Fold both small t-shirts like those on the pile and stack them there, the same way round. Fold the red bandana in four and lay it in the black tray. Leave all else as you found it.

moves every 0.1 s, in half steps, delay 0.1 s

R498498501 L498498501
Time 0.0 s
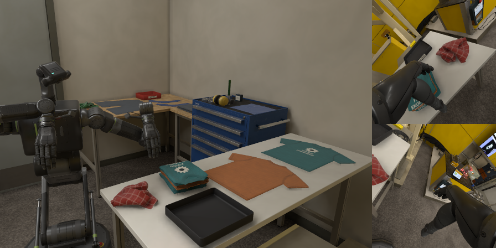C517 R363616514500600500534500406096t515488623i521606624m504606625r487607622l472604602e281571506 L453630576500600500466500594096t515512623i521394624m504394625r487393622l472396602e441638651

R498494501 L498492501
R497482502e500484504 L497482502e499490498
R497466502499500498500e497468511 L497466502499500498500e497476499
R495452503e495452515 L497452502e496460500
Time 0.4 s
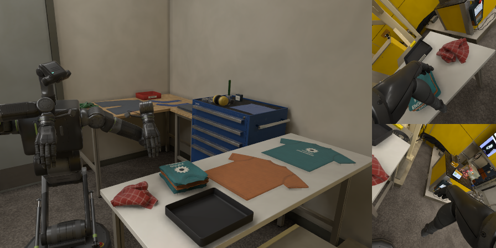C517 R363613514500600500534500406096t515488623i521606624m504606625r487607622l472604602e281570506 L453628576499600500466500594096t515512623i521394624m504394625r487393622l472396602e441637651

R495446503e496448516 L497444502e499450503
R497436502e497442518 L498436501e503442501
R498440501e498444517 L498440501e504444502
R499450498e499450514 L497450499e500452504
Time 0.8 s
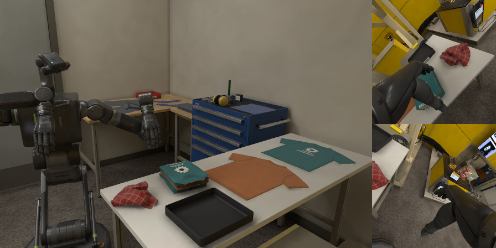C517 R363600515500600500534499406096t515488623i521606624m504606625r487607622l472604602e279557510 L453615576500600499466501594096t515512623i521394624m504394625r487393622l472396602e441624650

R499458498e500454512 L497456499e496456505
R499454498e500452512 L499452498e498454504
R497454499e500452512 L499452498e498452504
R497452499e500452512 L497452499e498452504
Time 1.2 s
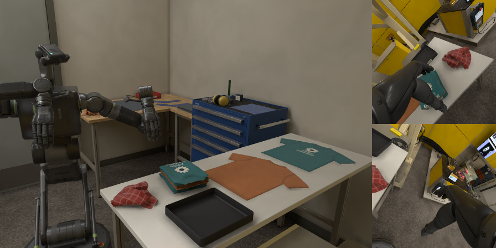C517 R363591514500600500534500406096t515488623i521606624m504606625r487607622l472604602e278547513 L453606576500600499466501594096t515512623i521394624m504394625r487393622l472396602e441614651

R497456499e501454509 L497454499e498454504
R497456499e501454509 L497454499e498456504
R499456498e501454509 L499454498e498456501
R499456498e501456506 L499456498e498458501
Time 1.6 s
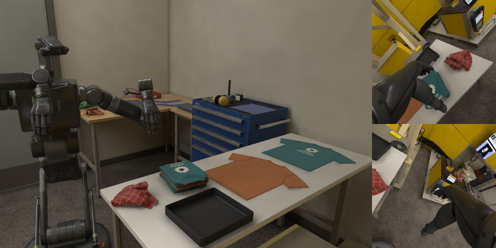C517 R363583514500600500534500406096t515488623i521606624m504606625r487607622l472604602e278538514 L453597576500600500466500594096t515512623i521394624m504394625r487393622l472396602e441605652

R499464498e503460505 L499464498e494464501
R497478499e503472501 L497476499e492476502
R497492499501500502500e503486501 Le494490501
hold
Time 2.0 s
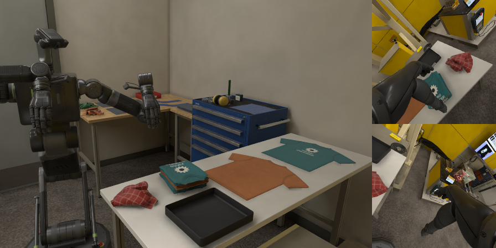C517 R363578514500600500534500406096t515488623i521606624m504606625r487607622l472604602e278532515 L453592576500600500466500594096t515512623i521394624m504394625r487393622l472396602e440599652

R497500499500500500500
L498496501500500500500
hold
L497496499
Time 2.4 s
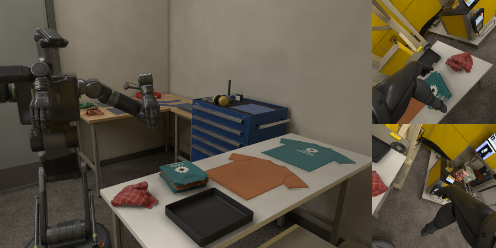C517 R363578514500600500534500406096t515488623i521606624m504606625r487607622l472604602e278533515 L453592576500600500466500594096t515512623i521394624m504394625r487393622l472396602e440600652

R498498501502500499500
R500500504505502497500
R502506511510502494500
R505512520515504489500
R509518527522506485500e497514495
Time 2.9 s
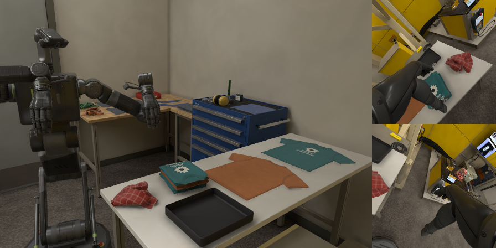C517 R364579516502600504533503406096t515488623i521606624m504606625r487607622l472604602e277534514 L453592576500600500466500594096t515512623i521394624m504394625r487393622l472396602e440600652

R511520535530510480500
R513522543538514478500
R515522554544516477500e491538489
R516518560551520476500e490538490
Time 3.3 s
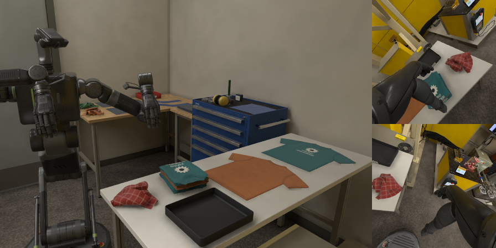C517 R367584524517595525527520406096t515488623i521606624m504606625r487607622l472604602e275540512 L453592576500600500466500594096t515512623i521394624m504394625r487393622l472396602e440600652

R516514567560524472500e485544490
R516508572567530473500e482552489
R514500573574532476500e481558490
R511488572582536478500e477560492
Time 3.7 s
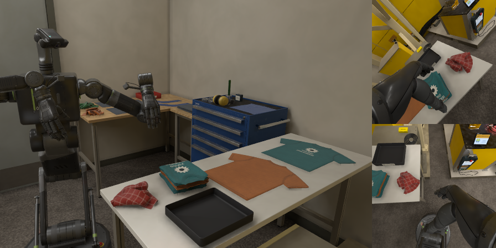C517 R372586539540573556517554418096t515488623i521606624m504606625r487607622l472604602e272550510 L453592576500600500466500594096t515512623i521394624m504394625r487393622l472396602e440600652

R510478570590540480500e474568494
R507470565598544485500e473574497
R502460556604546493500e470574501
R498448545612546498500e466574506
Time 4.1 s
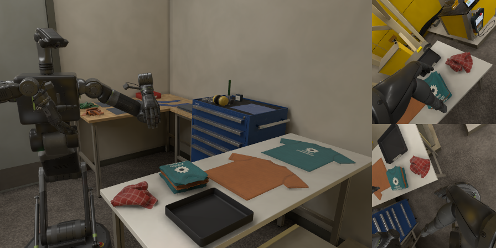C517 R375579553565524572508592461096t515488623i521606624m504606625r487607622l472604602e266564509 L453592576500600500466500594096t515512623i521394624m504394625r487393622l472396602e440600652

R494440534621546502500e465578511
R494430517634544504500e461586516
R496414500640540503500e467582519
R500406479636534496500e476576523
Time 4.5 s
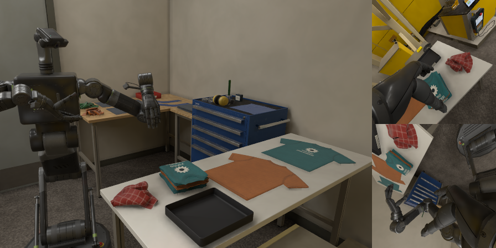C517 R375565558585473545506590543096t515488623i521606624m504606625r487607622l472604602e259579512 L453592576500600500466500594096t515512623i521394624m504394625r487393622l472396602e440600652

R503404457625530488500e485570522
R501414437615528483500e492564523
R496428417609530481500
R492448401608530484500
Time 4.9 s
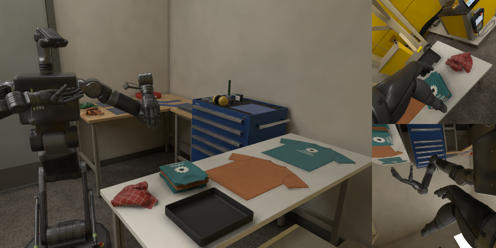C517 R376546547586450491525527593096t515488623i521606624m504606625r487607622l472604602e256591516 L453592576500600500466500594096t515512623i521394624m504394625r487393622l472396602e440600652

R486472391606530488500
R481498382607530489500
R473524381606532492500
R468552384604532493500
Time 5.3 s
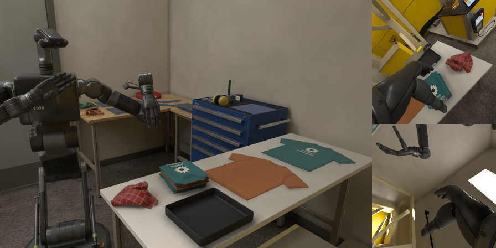C517 R373543523576470442544458580096t515488623i521606624m504606625r487607622l472604602e255601521 L453592576500600500466500594096t515512623i521394624m504394625r487393622l472396602e440600652

R464576394602532497500e499554538
R460596410599530501500
R457610425596530503500
R453622442595530505500
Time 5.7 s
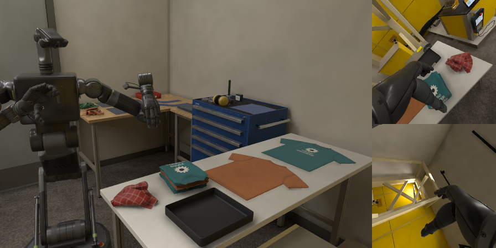C517 R365561502561519423554419523096t515488623i521606624m504606625r487607622l472604602e254610529 L453592576500600500466500594096t515512623i521394624m504394625r487393622l472396602e440600652

R449626460589530507500
R442626476582530511500
R437618487574530513500
R433606495566530515500e488516519
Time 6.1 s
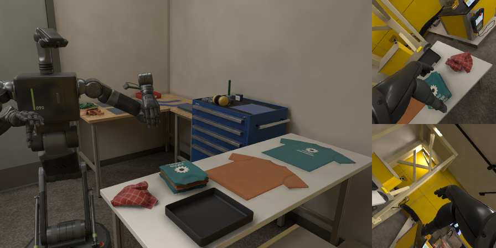C517 R354588495545565438557426463096t515488623i521606624m504606625r487607622l472604602e251617535 L453592576500600500466500594096t515512623i521394624m504394625r487393622l472396602e440600652

R431596500560530516500e486508512
R427586505555530519500e484504509
R427572510548528519500e486502508
R430562515543526519500e486502508
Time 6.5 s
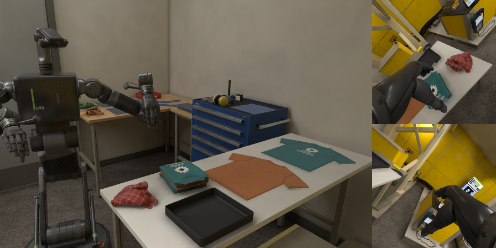C517 R340608497526589463552455427096t515488623i521606624m504606625r487607622l472604602e248619538 L453592576500600500466500594096t515512623i521394624m504394625r487393622l472396602e440600652

R434554517538524518500e488502507
R439546519533522518500e489500504
R445540520530520515500
R451530519524516514500
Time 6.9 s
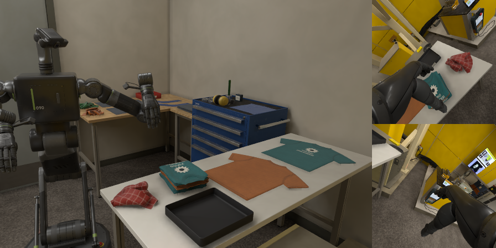C517 R327619502510598484543481412096t515488623i521606624m504606625r487607622l472604602e245619540 L453592576500600500466500594096t515512623i521394624m504394625r487393622l472396602e440600652

R457524518520512511500
R467516514518510511500
R475512512514508508500
R482508508508506507500
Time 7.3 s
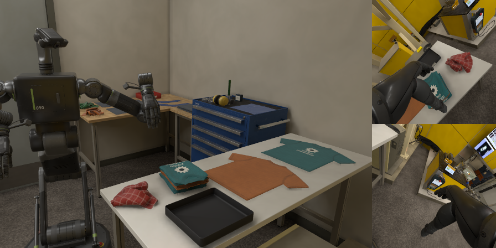C517 R319624506502600497536497407096t515488623i521606624m504606625r487607622l472604602e244619541 L453592576500600500466500594096t515512623i521394624m504394625r487393622l472396602e440600652

R488504503
R494502501
hold
R499500498
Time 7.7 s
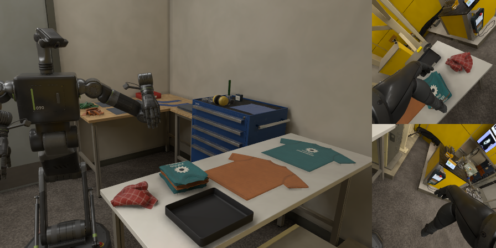C517 R317625507500600500534500406096t515488623i521606624m504606625r487607622l472604602e243620541 L453592576500600500466500594096t515512623i521394624m504394625r487393622l472396602e440600652

hold
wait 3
R496498498
hold
hold
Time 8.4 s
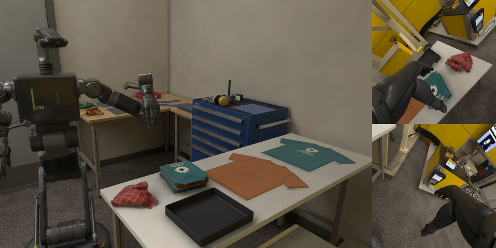C517 R317624507500600500534500406096t515488623i521606624m504606625r487607622l472604602e243619541 L453592576500600500466500594096t515512623i521394624m504394625r487393622l472396602e440600652

hold
L490502494t500499500i500501500r500501500l500501500
L479508491t500493502i500503501m500502500r500503500l500502501e499496510
L471512486t500499500i500501500r500502500l500501501
L469514486t500498501i500502501m500504500r500503500l500502501
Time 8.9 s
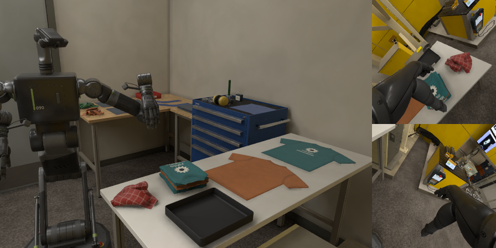C517 R317624507500600500534500406096t515488623i521606624m504606625r487607622l472604602e243619541 L451593575500600500466500594096t515508624i521396625m504395625r488395622l472397603e440599653

L468514484
L465516483t500497501i500504501r500502500
L462518482t500496501i500503501r500503500l500499500
L461518481t500488502i500505501m500502500r500504500l499500500
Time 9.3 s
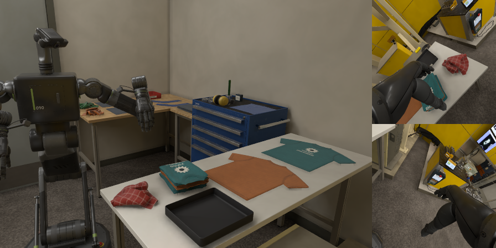C517 R317624507500600500534500406096t515488623i521606624m504606625r487607622l472604602e243619541 L444597572500600500466500594093t515507625i521400626m504398625r488398622l473402606e439600653

L459520480t500498500i500503500m500504500
L456520479t500494501i500503500r500504500l500502501
L456520479t500504499i500498499r500502500l500498499
L456520479t500500499i500502499m500505500r500505500l500501501
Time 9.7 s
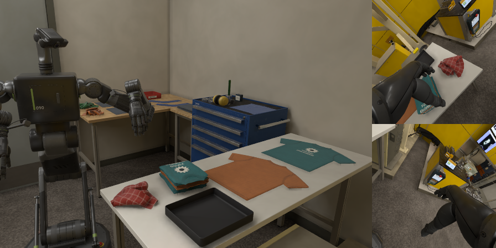C517 R317624507500600500534500406096t515488623i521606624m504606625r487607622l472604602e243619541 L436601568500600500466500594083t515500626i521404626m504402625r488403622l472402606e440600652

L455522478m500505500l500502501
L452522477t500499499i500504500m500505500r500505500
L452522477t500497500i500504500m500504500l500504502
L450522478t500496500i500505500m500505500r500504500l500504502
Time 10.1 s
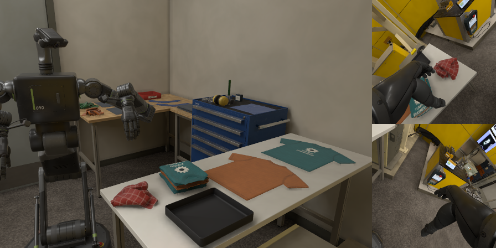C517 R317624507500600500534500406096t515488623i521606624m504606625r487607622l472604602e243619541 L428606564500600500466500594079t515500625i521406625m504407625r488408621l472404607e441599649

L452524477t500496500i500504500m500504500l501504502
L452522477t500496500i500505500m500505500r500504500l501505501
L452522477t500496500r500503500l500504501
L452524477t500496500i500505500m500505500r500505500l500504500
